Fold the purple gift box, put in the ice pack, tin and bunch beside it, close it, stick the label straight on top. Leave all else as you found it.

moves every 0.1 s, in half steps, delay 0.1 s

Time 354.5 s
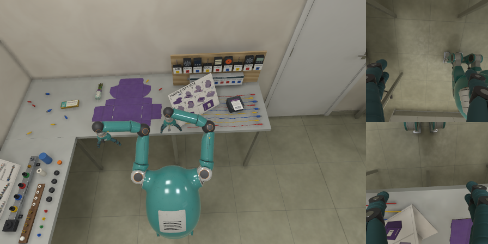C556 R463876484500600500400500498126t500425646i512574647m488574647e531844469 L354861446500600500600500503126t500575645i512426647m488426647e418838462

hold
R499494498e497510510 L499494498
R499480498e489518521 L499482498e497484499
R499464498e483514523 L501466497e500468494
R499454498e483494513 L501454497502500499500e500456489
R502446499502500499500e489470500 L499446498e499452485
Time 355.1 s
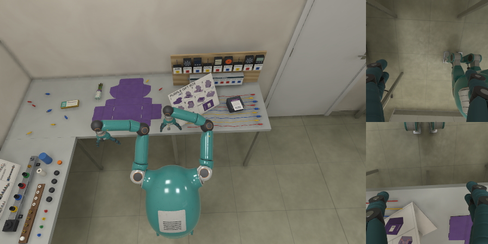C556 R463869484500600500400500497126t500425646i512574647m488574647e528845473 L354854445501600501600499503126t500575645i512426647m488426647e418832460

R500450500e495458491 L500450500e500454487
R500458500e498456490 L500456500e503458490
R501460502e499458492 L501460502e504460492
R499462503e500460494 L499462503e504462494
R499474503498500501500e503466497 L500472504498500501500e506466498
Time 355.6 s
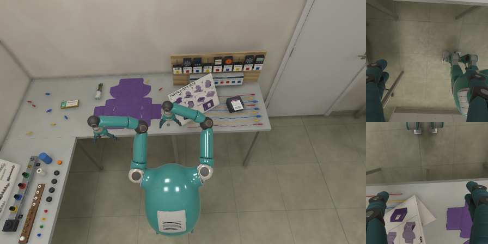C556 R463856484500600501400500497126t500425646i512574647m488574647e527833471 L354841445501600501600499503126t500575645i512426647m488426647e418820457

hold
hold
R501502502
L499496498
hold
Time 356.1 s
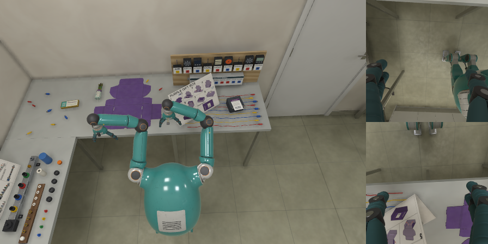C556 R463855484500600500400500498126t500425646i512574647m488574647e528831471 L354840446500600500600500503126t500575645i512426647m488426647e419818457

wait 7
B500501500
B501504500
B502507500
B503510500
B503513500
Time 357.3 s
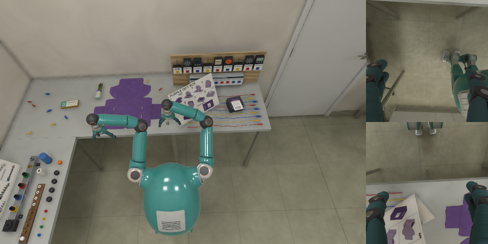C556 R461855485500600500400500497126t500425646i512574647m488574647e525831472 L352839446500600500600500503126t500575645i512426647m488426647e416818458

B504516500
B505519500
B505521500
B506523500
L500500500 B507526500
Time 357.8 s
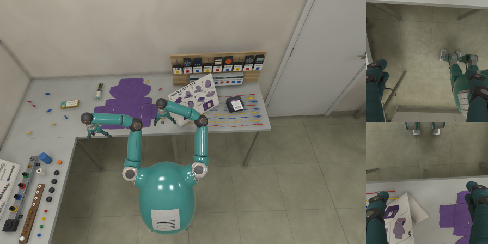C556 R451855487500600500400500497126t500425646i512574647m488574647e514831474 L342840449500600500600500503126t500575645i512426647m488426647e406818460

B507528500
B507530500
B508532500
B509534500
B509535500
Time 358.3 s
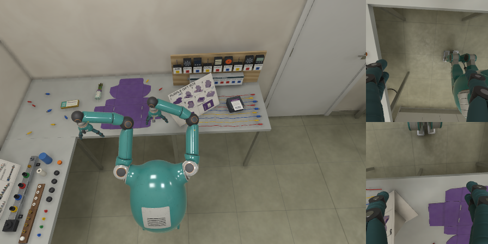C556 R435855490500600500400500497126t500425646i512574647m488574647e497831478 L326839452500600500600500503126t500575645i512426647m488426647e389818464

B509536500
B509537500
B510538500
B510539500
B510540500
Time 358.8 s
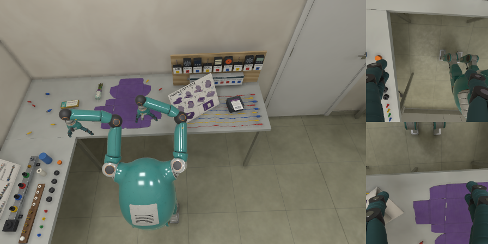C556 R414855495500600500400500497126t500425646i512574647m488574647e476831482 L305839457500600500600500503126t500575645i512426647m488426647e368818469

B510539500
B510539500
B510539500
B510538500
B509537500
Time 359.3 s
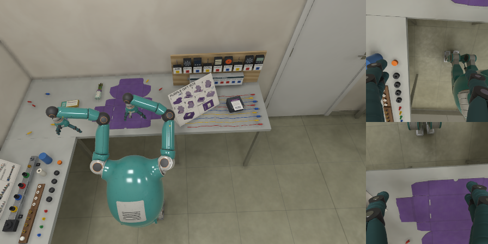C556 R392855500500600500400500497126t500425646i512574647m488574647e455831487 L283840462500600500600500503126t500575645i512426647m488426647e346818474

B509537500
B509535500
B508534500
B508532500
B508530500
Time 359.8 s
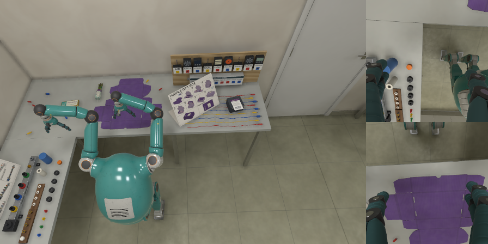C556 R372855504500600500400500497126t500425646i512574647m488574647e435831491 L264840466500600500600500503126t500575645i512426647m488426647e327818478

B507528500
B506526500
B506524500
B506521500
B505519500
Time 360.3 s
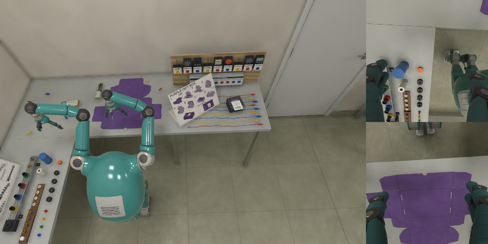C556 R358855508500600500400500497126t500425646i512574647m488574647e421831495 L249840469500600500600500503126t500575645i512426647m488426647e313818481

B504516500
B503513500
B502510500
B502507500
B501504500
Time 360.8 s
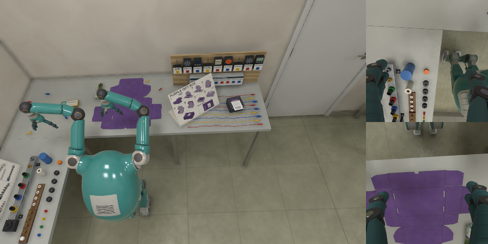C556 R350855509500600500400500497126t500425646i512574647m488574647e415831496 L242840471500600500600500503126t500575645i512426647m488426647e306818482

hold
hold
hold
hold
hold
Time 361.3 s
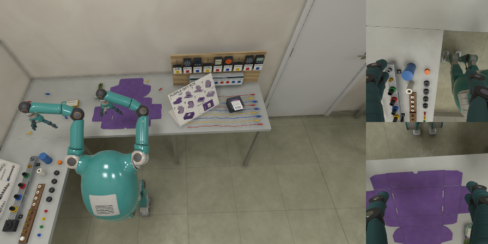C556 R350855509500600500400500497126t500425646i512574647m488574647e414831496 L241840471500600500600500503126t500575645i512426647m488426647e306818482

hold
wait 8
R512520527e515500499
R525542557e529500498
R535556579e532508501
R539562588e527510503
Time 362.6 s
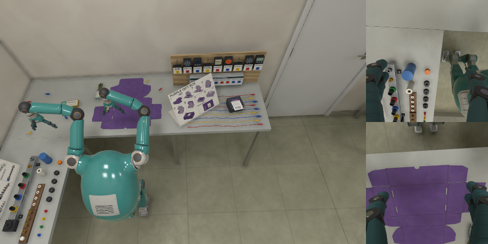C556 R354862520500600500400500497126t500425646i512574647m488574647e419832496 L241840471500600500600500503126t500575645i512426647m488426647e306818482

R541566594e521522509
R541566594e509534518
R543568593e503540520
R540568592502498499500
R532570582
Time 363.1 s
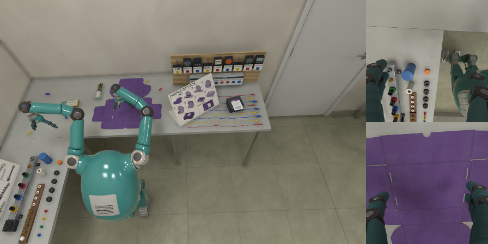C556 R366881545500600500400500497126t500425646i512574647m488574647e422841500 L241840471500600500600500503126t500575645i512426647m488426647e306818482

R524574570
R512576555
R503576544
R500568530
R500558517e495524508
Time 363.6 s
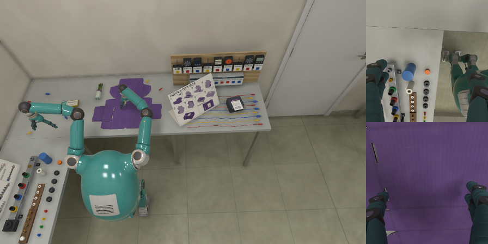C556 R369901560500600500400500497126t500425646i512574647m488574647e418853505 L241840471500600500600500503126t500575645i512426647m488426647e306818482

R498546507e501516504
R499534503e503512503
R500520500
hold
hold
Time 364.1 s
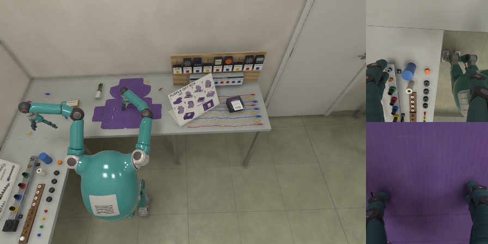C556 R369907561500600501400500497126t500424645i512574646m488574647e418855505 L241839471500600500600500503126t500575645i512426647m488426647e306818482

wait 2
Rt500501501
Rt500502501 L498498505501502502500
L495494508504504505500
L491490510505504507500e498500501
L489488510505506509500e495504504
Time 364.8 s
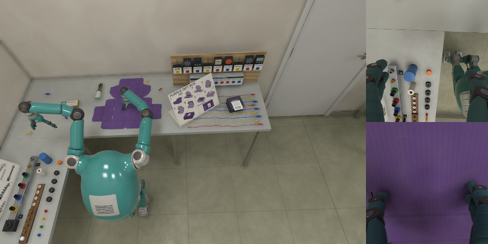C556 R369907561500600501400500497126t500424645i512574646m488574647e418855505 L240838472497600502600503501126t500575645i512426647m488426647e306817482

L487486516506510511500e495504504
L485480518509512514500e497502503
Rt500502501 L484476521511512517500e497502503
L482472521509514520500e497504503
L479466525510516522500e495504504
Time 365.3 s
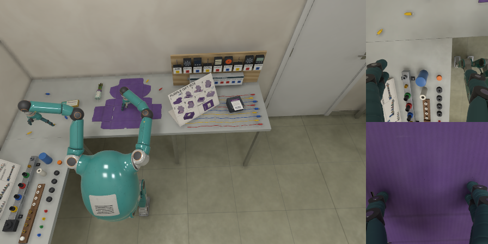C556 R369907561500600501400500497126t500424645i512574646m488574647e418855505 L235832476484598512598517490126t500575645i512426647m488426647e305818483

L478460527511518524500e494502502
Rt500503501 L481456528510522528500e495502504
L482450532509524531500e496506506
L483442534508524533500e495504504
L486438537508526538500e495504504
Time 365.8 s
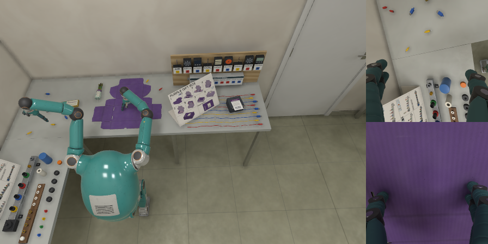C556 R369907561500600501400500497126t500425645i512574646m488574646e418855505 L229819484462589526586544474126t500575645i512426647m488426647e303819484

L489432540506530540500e494506507
Ri500499501 L494428543504530541500e492508507
L500422545501532544500e494508507
L508420550499534549500e494508507
L518416553495534551500e494510507
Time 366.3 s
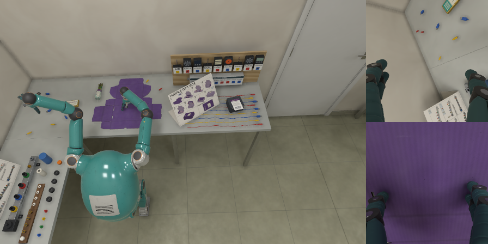C556 R369907561500600501400500497126t500425645i512574647m488574646e418855505 L228797496440567543550574455126t500575645i512426647m488426647e301821486

L528416558492536552500e494510507
L535418562488538555500e495510508
Ri500499500 L545422569485538559500e493512511
L557428575482538560500e493514511
L568436579477538560500e493514509
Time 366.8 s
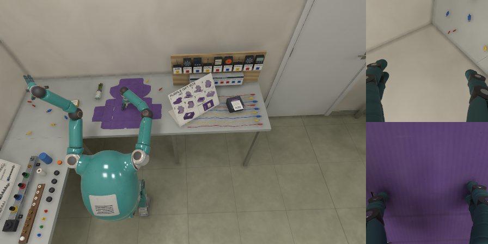C556 R369907561500600501400500497126t500424645i512574647m488574646e418855505 L239774513429538559489577437126t500575645i512426647m488426647e299824488

L576446585475538560500e493512509
Rt500504502 L583458591472540562500e491514510
L590474599468540563500e492516512
L595492601465540562500e492516512
L596508603463538561500e487518511
